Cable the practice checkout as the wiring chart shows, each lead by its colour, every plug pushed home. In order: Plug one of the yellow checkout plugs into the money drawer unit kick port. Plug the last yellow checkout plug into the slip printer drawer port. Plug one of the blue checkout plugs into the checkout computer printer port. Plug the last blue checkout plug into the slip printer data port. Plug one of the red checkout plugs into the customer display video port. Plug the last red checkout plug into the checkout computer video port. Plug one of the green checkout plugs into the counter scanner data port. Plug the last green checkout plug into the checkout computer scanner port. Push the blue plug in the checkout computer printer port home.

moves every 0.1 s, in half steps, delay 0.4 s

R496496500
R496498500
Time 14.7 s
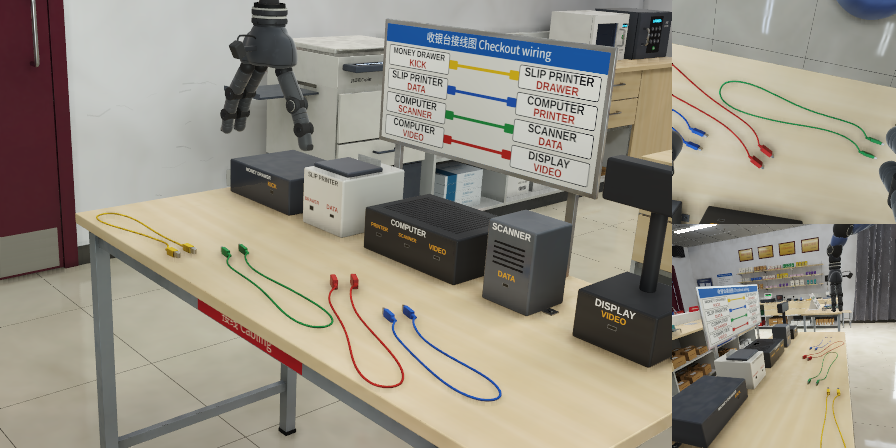C519 R472580612500600500427500569153t500408677i515590678m485590678e434456515

hold
Re508500501
Re510496503
Re512494503
Re512494503
Re514492503
Re516490504
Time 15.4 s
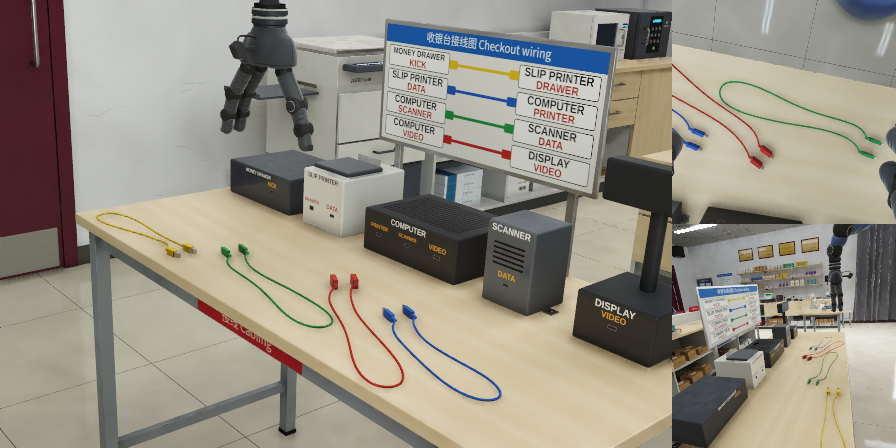C519 R472580612500600500427500569153t500408677i515590678m485590678e435455515

Re516488504
Re518486506
Re518484506
Re518482506
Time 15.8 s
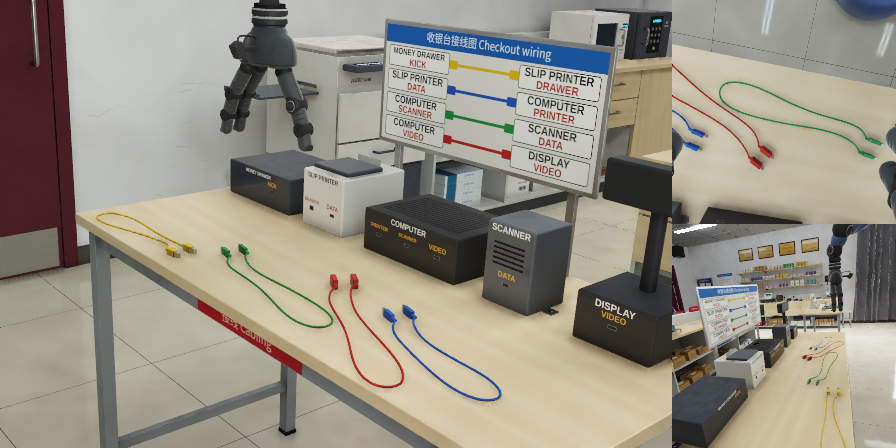C519 R472580612500600500427500569153t500408677i515590678m485590678e436453516

Re520484506
R498498500e520484506
Re520484506
Re517482508
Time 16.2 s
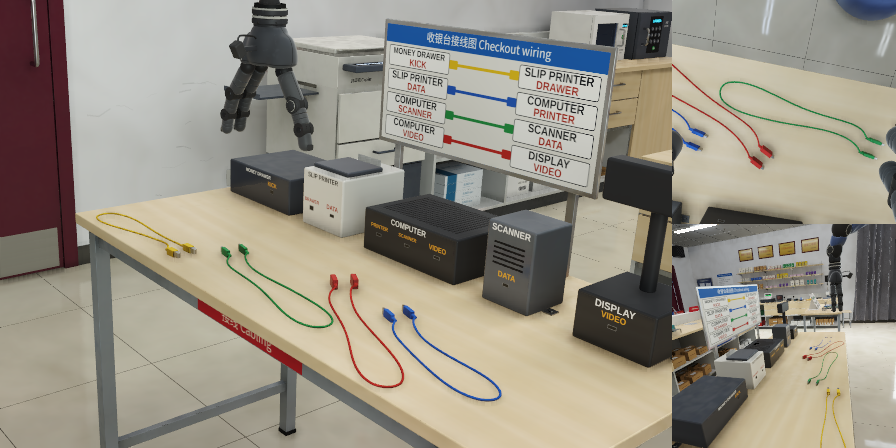C519 R472580612500600500427500569153t500408677i515590678m485590678e439448517

Re518482506
Re517484508
Re517484508
Re517484508
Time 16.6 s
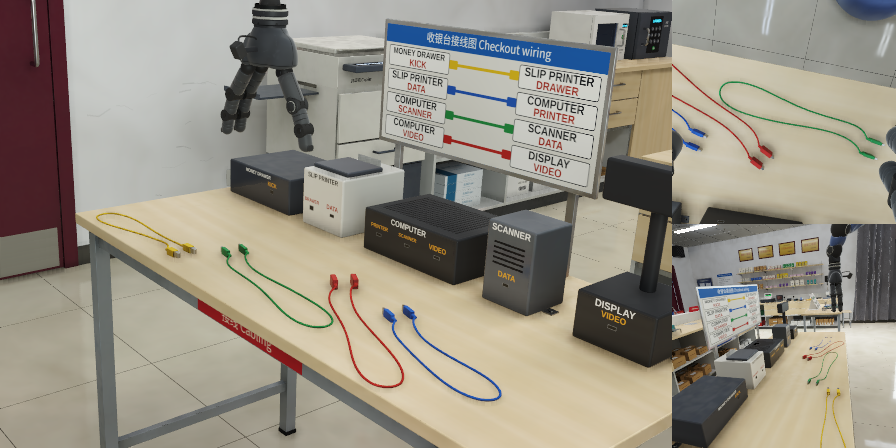C519 R472581612500600500427500568153t500408677i515590678m485590678e442444519

Re517484508
R496496500e517484510
Re517484510
Re517484510
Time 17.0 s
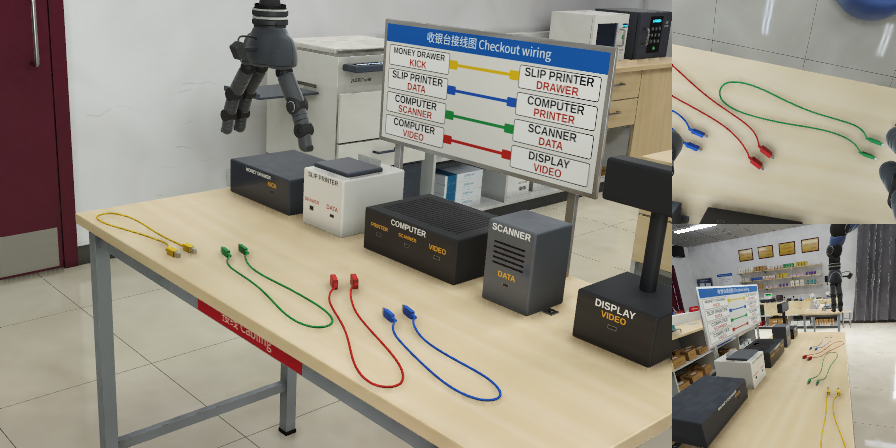C519 R472581612500600500427500569153t500408677i515590678m485590678e445439521

Re515482510
R496496502e515484510
Re513488507
Re512492505
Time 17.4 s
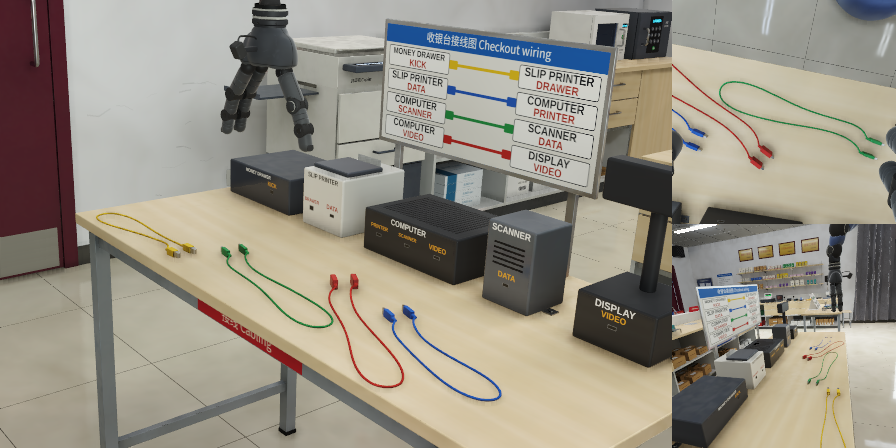C519 R472581612500600500427500569153t500408677i515590678m485590678e448434523

Re510494503
R496494500e508494503
R496494500e506496503
Re506500501
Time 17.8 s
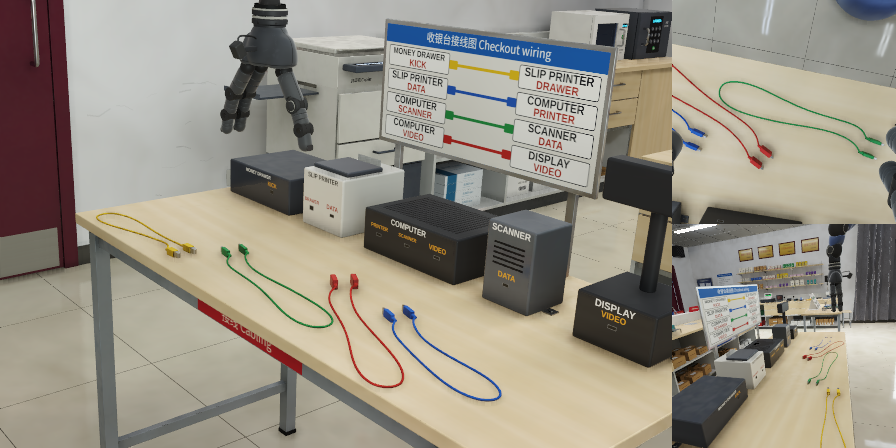C519 R472581612500600500427500569153t500408677i515590678m485590678e451429526

hold
hold
hold
B501501500
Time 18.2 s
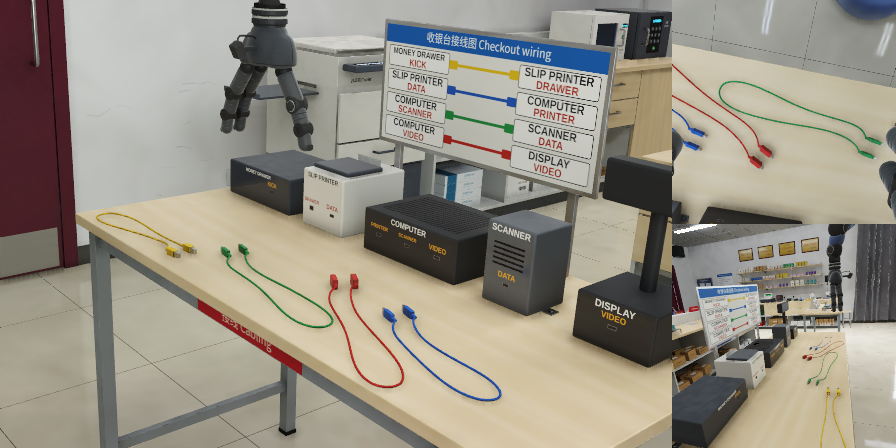C519 R472580612500600500427500569153t500408677i515590678m485590678e452427527

B505506500
B510513500
B516521500
B522528500
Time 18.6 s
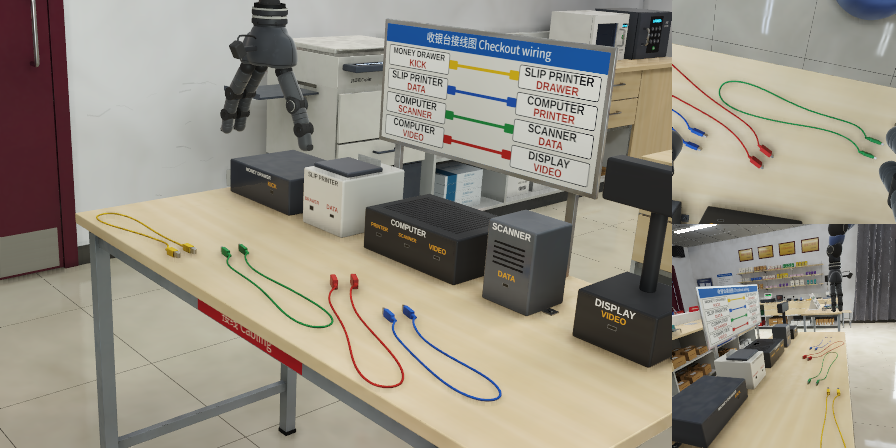C519 R472580612500600500427500569153t500408677i515590678m485590678e453427527

B527534499
B532540500
B536545500
B539549500
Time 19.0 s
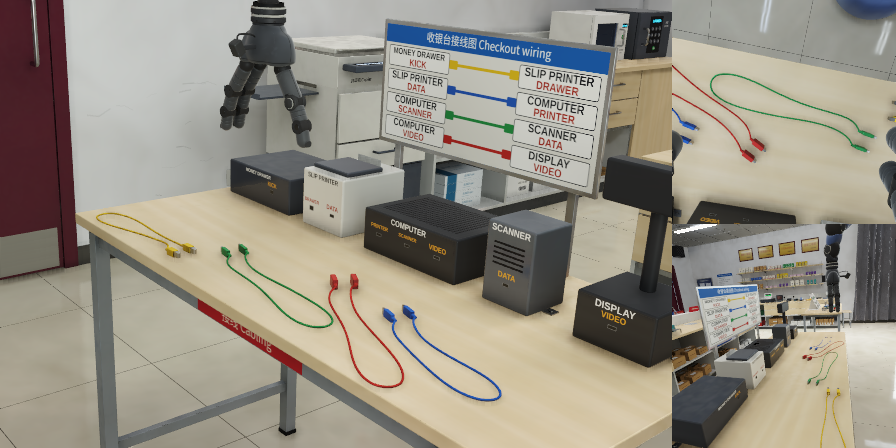C519 R470580620500600500427500568153t500408677i515590678m485590678e452427534

B542553500
B543554500
B544555500
B545556500
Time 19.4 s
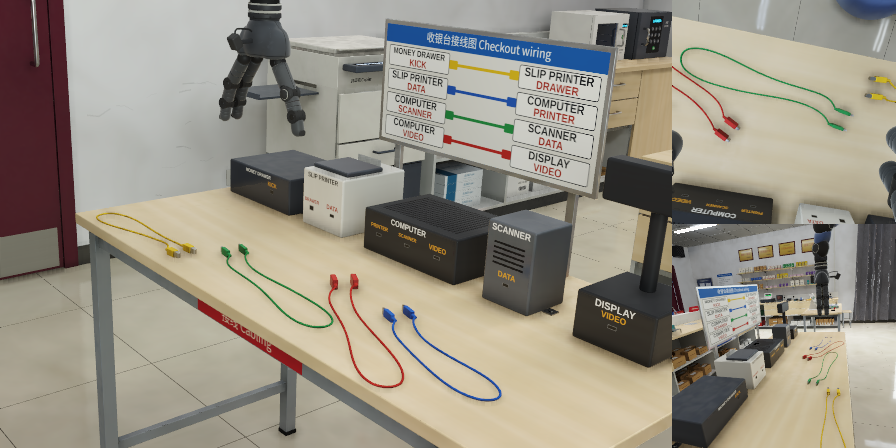C519 R467580643500600500427500569153t500408677i515590678m485590678e449427555

B544555500
B541553500
B539550500
B536546500
